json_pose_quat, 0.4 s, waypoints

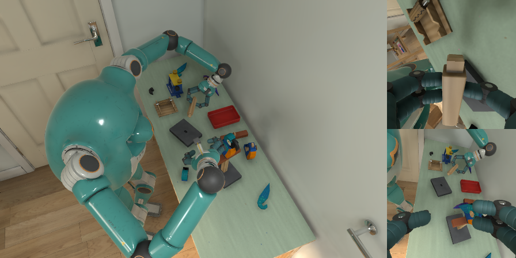R 397 -74 397, -21 79 -58, 84 45 30, 49, tips 0 -34 131, 12 33 132, -12 33 132. L 288 368 105, -60 -32 -73, 79 -8 -61, 18, tips 0 20 129, 12 -16 130, -12 -16 130. Base. Camera 465 -626 1249, -10 59 -80, 99 16 -1
{"right": {"position": [0.397, -0.074, 0.397], "rotation": [0.305, -0.401, -0.793, -0.342], "gripper": 0.049, "thumb": [0.000, -0.034, 0.131], "index": [0.012, 0.033, 0.132], "middle": [-0.012, 0.033, 0.132]}, "left": {"position": [0.288, 0.368, 0.105], "rotation": [0.112, -0.646, -0.669, 0.348], "gripper": 0.018, "thumb": [0.000, 0.020, 0.129], "index": [0.012, -0.016, 0.130], "middle": [-0.012, -0.016, 0.130]}, "base": [0.000, 0.000, 0.000]}

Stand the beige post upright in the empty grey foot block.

{"right": {"position": [0.398, -0.075, 0.398], "rotation": [0.304, -0.401, -0.794, -0.342], "gripper": 0.050}, "left": {"position": [0.283, 0.349, 0.114], "rotation": [0.192, -0.468, -0.779, 0.370], "gripper": 0.004, "thumb": [0.000, 0.006, 0.122], "index": [0.012, -0.005, 0.125], "middle": [-0.012, -0.005, 0.125]}}
